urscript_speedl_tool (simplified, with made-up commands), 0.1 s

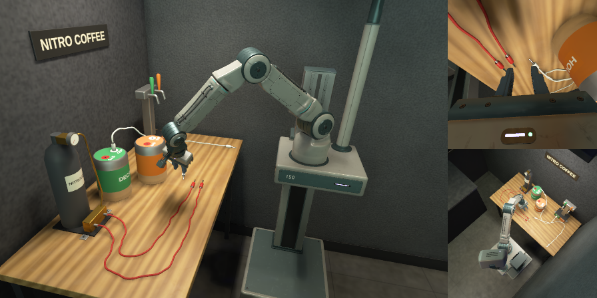R -155 610 1012, 1 89 46, -89 -21 41, 30. Base. Camera 738, 2 45 89, 100 -4 0

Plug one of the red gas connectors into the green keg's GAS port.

speedl(in_tool([-0.005, -0.080, 0.100, 0.11, -0.56, -0.70]), a=5)
rq_move(185)
set_base([0.000, 0.000, 0.00])
